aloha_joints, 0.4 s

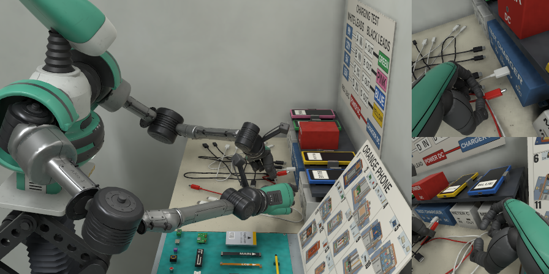R joints 70 41 -85 90 -101 5 -128, 585 24 81, -1 86 -51, 98 10 15, 6, tips 17 31 106, 18 62 108, 6 43 74, -10 40 66, -21 39 60. L joints 51 25 -48 87 3 -110 131, 593 232 30, 40 2 -92, 6 -100 1, 0, tips 17 -38 107, 19 -51 108, 7 -45 63, -10 -43 55, -22 -42 50. Torso joints 230. Base. Camera 503 -1185 714, -8 93 -36, 100 8 -2
[0.885, 0.433, -0.834, 1.527, 0.049, -1.920, 2.286, 0.00, 0.017, -0.038, 0.107, 0.019, -0.051, 0.108, 0.007, -0.045, 0.063, -0.010, -0.043, 0.055, -0.022, -0.042, 0.050, 1.229, 0.710, -1.491, 1.568, -1.754, 0.085, -2.229, 0.07, 0.017, 0.031, 0.106, 0.018, 0.062, 0.108, 0.006, 0.043, 0.074, -0.010, 0.040, 0.066, -0.021, 0.039, 0.060, 0.230, 0.000, 0.000, 0.000]

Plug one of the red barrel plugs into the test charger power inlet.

[0.884, 0.434, -0.834, 1.529, 0.049, -1.920, 2.285, 0.00, 0.019, -0.049, 0.100, 0.021, -0.041, 0.102, 0.007, -0.045, 0.062, -0.011, -0.043, 0.054, -0.021, -0.042, 0.050, 1.228, 0.710, -1.491, 1.568, -1.755, 0.085, -2.228, 0.07, 0.017, 0.031, 0.106, 0.018, 0.062, 0.108, 0.006, 0.043, 0.075, -0.010, 0.040, 0.066, -0.021, 0.039, 0.060, 0.230, 0.000, 0.000, 0.000]
